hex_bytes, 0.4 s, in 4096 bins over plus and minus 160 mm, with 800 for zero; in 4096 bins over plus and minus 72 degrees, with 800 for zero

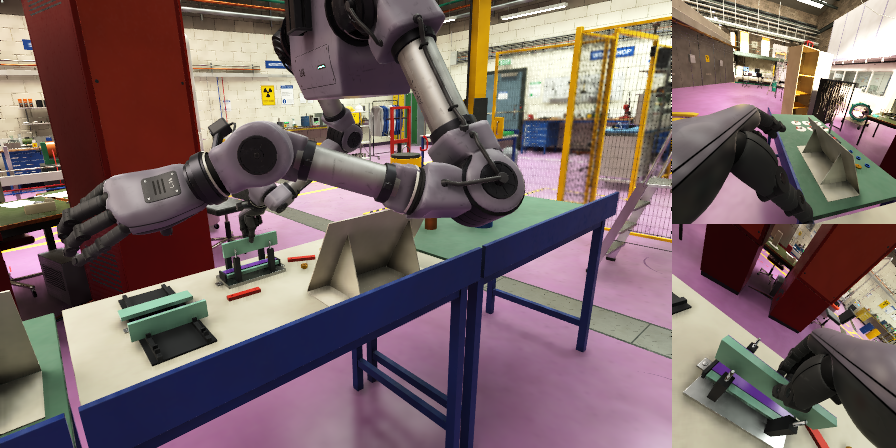R -318 423 1315, -1 100 4, -62 -4 78, 6, tips 16 37 124, 21 58 125, 5 58 125, -12 43 56, -28 40 51. L -291 142 505, -61 66 43, 72 24 65, 96, tips 15 12 123, 26 -105 124, 5 -106 125, -16 -106 122, -40 -102 103. Base. Camera 569, -1 28 96, 100 4 0

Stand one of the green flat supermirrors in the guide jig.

8097EC9B0800800800FFF800800800800800800800800800800800800800800800800800800800800800000800800800800800800800800800800800800800800800800800800
